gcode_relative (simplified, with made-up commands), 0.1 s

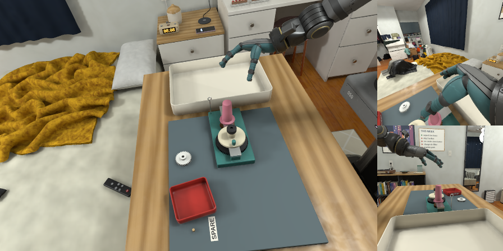R 552 -43 241, 64 44 -62, 59 -81 3, 81, tips 13 -10 103, 18 89 104, 3 90 105. Base. Camera 669 484 634, 6 -66 -75, -99 7 -14

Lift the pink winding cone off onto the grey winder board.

G4 P0
